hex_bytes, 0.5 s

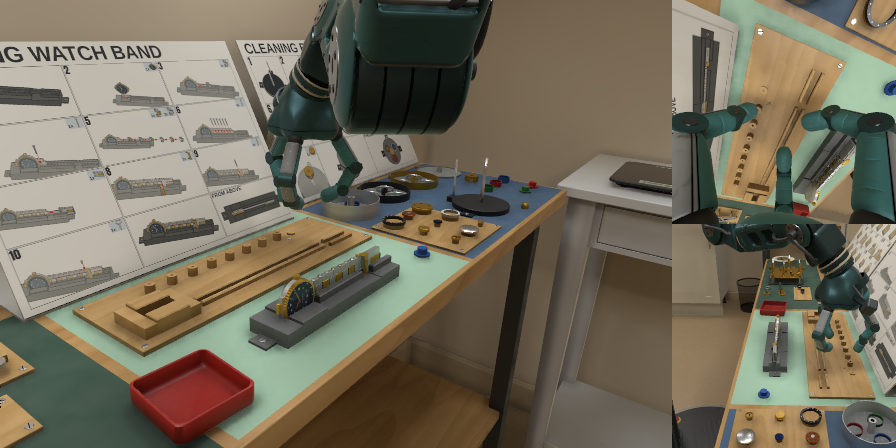R -35 229 699, 0 100 0, 69 0 -72, 51, tips 0 -42 149, 26 15 137, -26 15 137. Base. Camera 295, 1 35 94, 100 -3 0

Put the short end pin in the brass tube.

7DD7C3850800800800DB18008AD7A478C7BF80A8727BF80A800800800
